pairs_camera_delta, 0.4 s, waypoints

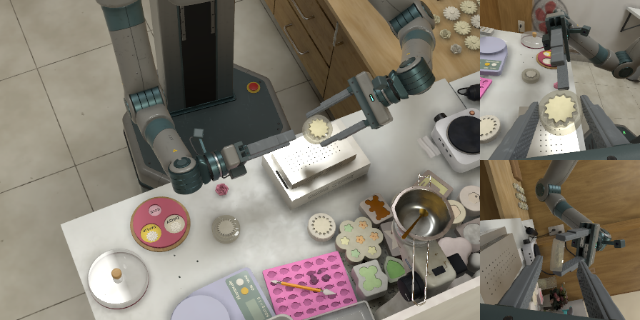R 111 -50 1850, 92 -34 21, 15 -18 -97, 56. L 189 -76 1863, -82 45 37, -42 -89 15, 66. Base. Camera 2545, 2 -49 -87

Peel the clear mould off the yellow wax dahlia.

R: position x=+2 y=-1 z=+1 | L: position x=-35 y=+9 z=-14 rotation rx=+2.1 ry=+0.3 rz=+3.6 grip=-3 | base forward=+0 left=+0 turn_left=+0.0
